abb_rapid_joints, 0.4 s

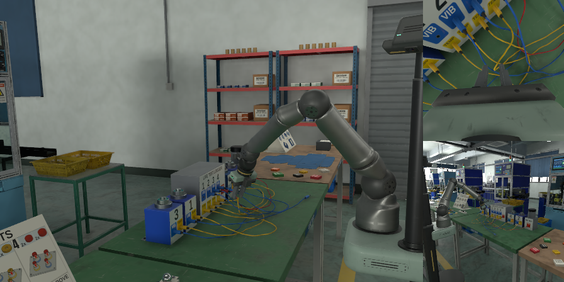R joints -42 37 -54 111 35 27 6, 590 -49 109, 35 -24 -91, -58 -82 0, 24. Torso joints 519. Base. Camera 52 1442 587, 40 -91 -15, -92 -40 -3
MoveAbsJ [-42.0,37.1,-54.0,110.9,35.1,27.1,6.1], vmax, fine, tool0;
g_MoveTo 24.5;
Set_torso [519.2];
Set_base [0.0,0.0,0.0];

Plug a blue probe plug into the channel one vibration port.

MoveAbsJ [-38.6,36.4,-59.8,116.4,35.0,26.6,11.0], vmax, fine, tool0;
Set_base [0.0,-0.1,0.0];
